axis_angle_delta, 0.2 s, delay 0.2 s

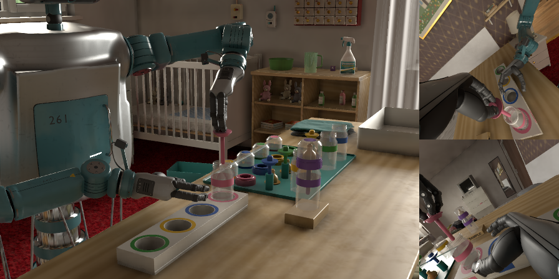R 415 144 886, 6 96 -26, 100 -6 0, 72, tips 15 3 124, 21 90 125, 4 90 125. L 417 238 1018, 0 0 -100, -52 85 1, 9, tips 15 -35 124, 21 -58 126, 4 -60 125. Base. Camera 1260 -578 1291, -71 66 -25, 68 73 -1

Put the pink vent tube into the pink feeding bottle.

right position: -0.1 0.0 0.0; gripper: 7.2; thumb: 0.0 0.0 0.0; index: 0.0 0.0 0.0; middle: 0.0 0.1 0.0
left position: 0.0 0.0 -5.5; rotation: -0.80 -0.59 0.13 0.4; gripper: 0.0; thumb: 0.1 -0.7 -0.2; index: 0.0 0.5 -0.2; middle: 0.0 0.4 -0.2
base: 0.0 0.0 0.0
